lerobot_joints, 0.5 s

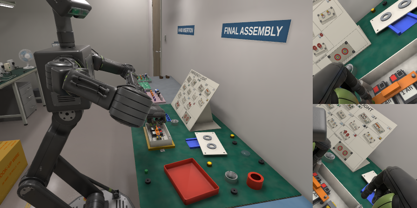R joints 83 50 -117 137 3 -59 98, 391 -87 126, 23 20 -95, 89 35 29, 13, tips 15 26 124, 15 66 125, 6 43 74, -10 40 66, -21 39 60. L joints 63 37 -97 122 21 -82 94, 406 85 55, 2 -1 -100, -100 1 -2, 0, tips 14 -41 124, 17 -51 126, 7 -44 68, -10 -41 60, -22 -41 55. Torso joints 460. Base. Camera 233 -903 564, 17 91 -37, 98 -19 -1
{"right_j1.pos": 82.6, "right_j2.pos": 50.3, "right_j3.pos": -117.3, "right_j4.pos": 136.6, "right_j5.pos": 3.4, "right_j6.pos": -59.2, "right_j7.pos": 98.3, "right_grip.pos": 14, "right_thumb_x.pos": 15.0, "right_thumb_y.pos": 26.5, "right_thumb_z.pos": 124.1, "right_index_x.pos": 15.4, "right_index_y.pos": 66.0, "right_index_z.pos": 125.2, "right_middle_x.pos": 6.2, "right_middle_y.pos": 43.3, "right_middle_z.pos": 74.3, "right_ring_x.pos": -10.1, "right_ring_y.pos": 40.3, "right_ring_z.pos": 65.8, "right_little_x.pos": -21.4, "right_little_y.pos": 39.1, "right_little_z.pos": 59.7, "left_j1.pos": 63.3, "left_j2.pos": 36.6, "left_j3.pos": -97.4, "left_j4.pos": 122.0, "left_j5.pos": 20.9, "left_j6.pos": -82.4, "left_j7.pos": 93.8, "left_grip.pos": 0, "left_thumb_x.pos": 14.2, "left_thumb_y.pos": -41.3, "left_thumb_z.pos": 123.6, "left_index_x.pos": 16.6, "left_index_y.pos": -51.1, "left_index_z.pos": 125.5, "left_middle_x.pos": 6.7, "left_middle_y.pos": -43.6, "left_middle_z.pos": 67.8, "left_ring_x.pos": -10.0, "left_ring_y.pos": -41.4, "left_ring_z.pos": 60.3, "left_little_x.pos": -21.6, "left_little_y.pos": -40.5, "left_little_z.pos": 54.6, "t1.pos": 460.0, "forward.pos": 0.0, "left.pos": 0.0, "turn_left.pos": 0.0}

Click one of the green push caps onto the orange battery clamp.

{"right_j1.pos": 82.8, "right_j2.pos": 50.4, "right_j3.pos": -117.2, "right_j4.pos": 136.9, "right_j5.pos": 3.6, "right_j6.pos": -59.5, "right_j7.pos": 98.2, "right_grip.pos": 14, "right_thumb_x.pos": 15.6, "right_thumb_y.pos": 26.3, "right_thumb_z.pos": 124.3, "right_index_x.pos": 15.5, "right_index_y.pos": 65.9, "right_index_z.pos": 125.7, "right_middle_x.pos": 6.1, "right_middle_y.pos": 43.3, "right_middle_z.pos": 73.8, "right_ring_x.pos": -9.9, "right_ring_y.pos": 40.3, "right_ring_z.pos": 65.7, "right_little_x.pos": -21.5, "right_little_y.pos": 39.2, "right_little_z.pos": 59.6, "left_j1.pos": 64.4, "left_j2.pos": 37.0, "left_j3.pos": -97.1, "left_j4.pos": 122.8, "left_j5.pos": 23.2, "left_j6.pos": -83.3, "left_j7.pos": 93.3, "left_grip.pos": 0, "left_thumb_x.pos": 16.6, "left_thumb_y.pos": -58.7, "left_thumb_z.pos": 117.1, "left_index_x.pos": 20.2, "left_index_y.pos": -31.2, "left_index_z.pos": 117.0, "left_middle_x.pos": 6.7, "left_middle_y.pos": -44.6, "left_middle_z.pos": 64.9, "left_ring_x.pos": -10.0, "left_ring_y.pos": -41.9, "left_ring_z.pos": 57.5, "left_little_x.pos": -21.7, "left_little_y.pos": -40.6, "left_little_z.pos": 52.2, "t1.pos": 458.8, "forward.pos": -0.2, "left.pos": 0.0, "turn_left.pos": 0.0}
